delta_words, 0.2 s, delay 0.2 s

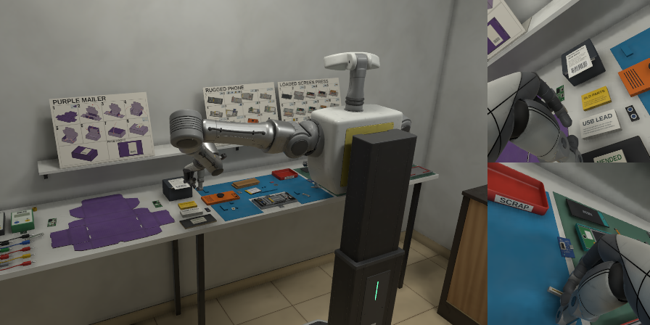R 397 889 2005, 0 100 0, 15 0 99, 0, tips 18 43 122, 19 58 124, 7 47 79, -11 44 71. L -190 744 1633, 1 100 0, 65 0 -76, 5, tips 17 -36 122, 19 -66 124, 7 -47 80, -11 -43 71. Base. Camera 896, 1 35 93, 100 -2 0

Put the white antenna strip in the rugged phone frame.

R right 1 up 4 open 1t500506498i501494497m500500494r500500495 L right 0t500500500i500501500m499500500r500500500 B500500500
